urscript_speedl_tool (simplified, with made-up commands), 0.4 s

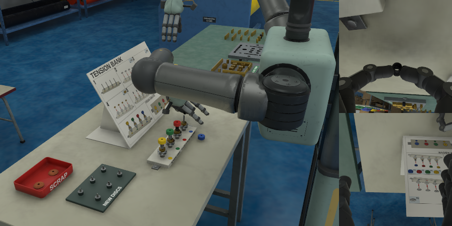R 17 397 1494, 0 100 0, -30 0 -95, 126, tips 0 -75 145, 23 74 147, 0 74 147, -23 74 147. L 60 673 1300, 36 86 36, -77 6 63, 7, tips 0 15 129, 23 -89 139, 0 -10 131, -23 -89 139. Base. Camera 701, 0 46 89, 100 1 0

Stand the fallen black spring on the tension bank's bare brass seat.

right: speedl(in_tool([0.000, 0.000, 0.000, 0.00, 0.00, 0.00]), a=5)
right: rq_move(0)
right: set_thumb([0.000, 0.000, 0.000])
right: set_index([0.000, 0.000, 0.000])
right: set_middle([0.000, 0.000, 0.000])
right: set_ring([0.000, 0.000, 0.000])
left: speedl(in_tool([-0.032, -0.006, -0.048, 0.00, 0.00, 0.00]), a=5)
left: rq_move(255)
left: set_thumb([0.000, 0.000, 0.000])
left: set_index([0.000, -0.003, -0.001])
left: set_middle([0.000, 0.000, 0.000])
left: set_ring([0.000, -0.003, -0.003])
set_base([0.000, 0.000, 0.000])
